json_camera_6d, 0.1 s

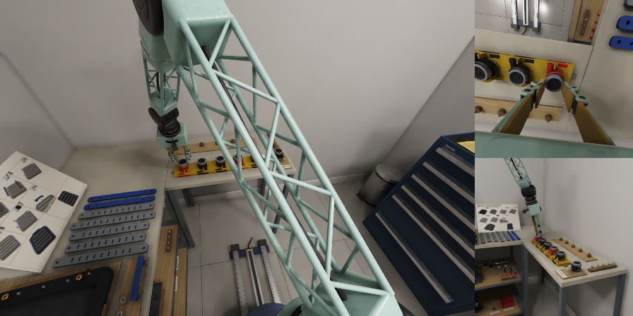R -302 8 1012, -4 55 83, -99 11 -12, 48. Base. Camera 780, 0 -74 -68
{"arm": {"position": [-0.302, 0.008, 1.012], "rotation": [0.162, 0.827, -0.539, -0.986, 0.113, -0.124], "gripper": 0.048}, "base": [0.000, 0.000, 0.000]}

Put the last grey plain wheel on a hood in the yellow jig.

{"arm": {"position": [-0.302, 0.012, 1.016], "rotation": [0.162, 0.827, -0.539, -0.986, 0.113, -0.123], "gripper": 0.039}, "base": [0.000, 0.000, 0.000]}
